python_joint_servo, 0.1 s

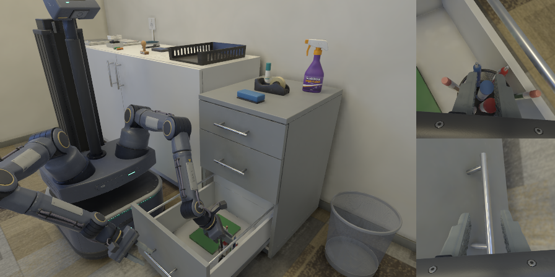R joints 37 71 27 109 -8 -17 -20, 501 -102 226, 50 51 -70, 0 -81 -59, 36. L joints -8 84 -3 60 -82 50 -56, 667 183 219, 40 51 -76, 81 -58 3, 21. Torso joints 21. Camera 1157 -440 1041, -63 64 -43, 72 70 -1
right.servo_j([0.647, 1.243, 0.476, 1.898, -0.135, -0.302, -0.351])
right.gripper.move(0.036)
left.servo_j([-0.144, 1.468, -0.047, 1.042, -1.438, 0.880, -0.975])
left.gripper.move(0.021)
torso.move(0.021)

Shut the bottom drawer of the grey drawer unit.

right.servo_j([0.634, 1.267, 0.472, 1.872, -0.135, -0.304, -0.352])
left.servo_j([-0.167, 1.415, -0.044, 1.099, -1.428, 0.895, -0.968])
left.gripper.move(0.031)
